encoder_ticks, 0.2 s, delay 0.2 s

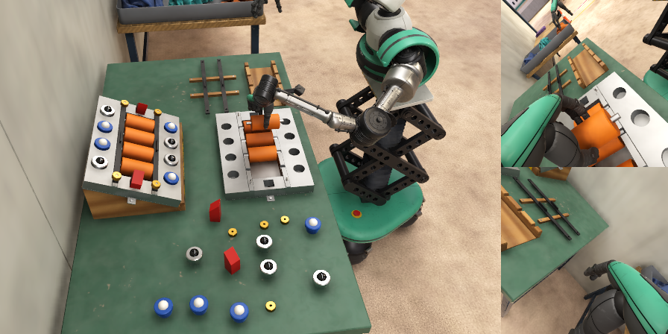R joints 80 111 -60 118 105 -58 -7, 421 -437 141, 1 0 -100, 97 26 1, 96, tips 15 -12 123, 23 106 124, 6 106 125, -10 40 66, -21 39 59. L joints 77 52 -44 80 105 -98 -63, 541 266 116, 0 -1 -100, 0 100 -1, 43, tips 15 -18 124, 24 -76 126, 6 -76 125, -10 -43 56, -22 -42 51. Torso joints 187. Base. Camera 737 1445 1061, -9 -71 -70, -99 13 0
2962,3309,1364,3388,3244,1384,1972,96,15,-12,123,23,106,124,6,106,125,-10,40,66,-21,39,59,2923,2636,1553,2953,3241,935,1331,43,15,-18,124,24,-76,126,6,-76,125,-10,-43,56,-22,-42,51,187,0,0,2048

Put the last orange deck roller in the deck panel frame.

2961,3308,1363,3387,3244,1385,1971,96,15,-12,123,23,106,124,5,106,125,-10,40,66,-21,39,59,2977,2648,1537,2708,3213,842,1112,28,17,-47,116,23,-60,122,5,-60,120,-10,-43,56,-21,-41,52,188,0,0,2048
